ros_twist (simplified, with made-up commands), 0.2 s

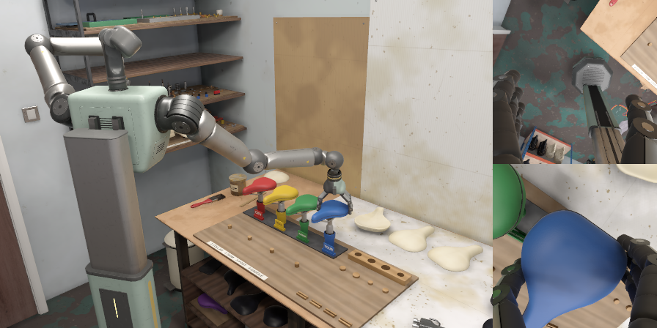R 460 -710 193, 10 -2 -99, 11 -99 3, 118, tips 0 -68 145, 23 59 147, 0 68 147, -23 62 146. L 451 261 602, 0 0 -100, 0 -100 0, 126, tips 0 76 145, 23 -74 147, 0 -74 147, -23 -74 147. Base. Camera -1207 -859 1059, 89 29 -36, 29 -96 -5

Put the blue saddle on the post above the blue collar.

right_twist: {linear: {x: 0.003, y: -0.002, z: -0.028}, angular: {x: 0.00, y: 0.00, z: 0.00}}
right_gripper: {position: 0.103}
right_thumb: {thumb_x: 0.000, thumb_y: 0.000, thumb_z: 0.000}
right_index: {index_x: 0.000, index_y: 0.000, index_z: 0.000}
right_middle: {middle_x: 0.000, middle_y: 0.000, middle_z: 0.000}
right_ring: {ring_x: 0.000, ring_y: 0.000, ring_z: 0.000}
left_twist: {linear: {x: 0.000, y: 0.000, z: 0.000}, angular: {x: 0.00, y: 0.00, z: 0.00}}
left_gripper: {position: 0.126}
left_thumb: {thumb_x: 0.000, thumb_y: 0.000, thumb_z: 0.000}
left_index: {index_x: 0.000, index_y: 0.000, index_z: 0.000}
left_middle: {middle_x: 0.000, middle_y: 0.000, middle_z: 0.000}
left_ring: {ring_x: 0.000, ring_y: 0.000, ring_z: 0.000}
cmd_vel: {linear: {x: 0.000, y: 0.000}, angular: {z: 0.00}}
